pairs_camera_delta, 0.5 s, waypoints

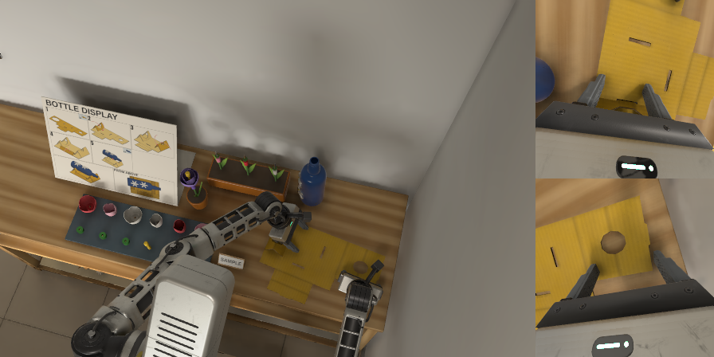R 271 299 1662, 18 -3 98, 92 36 -16, 96. L 96 179 1721, 45 51 73, -39 85 -35, 66. Camera 1673, -4 -39 -92

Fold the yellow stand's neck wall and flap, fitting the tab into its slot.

R: position x=-12 y=-15 z=-18 rotation rx=-0.1 ry=-0.3 rz=+0.0 grip=-1 | L: position x=+0 y=+5 z=+10 rotation rx=-0.1 ry=-0.4 rz=+0.1 grip=+1
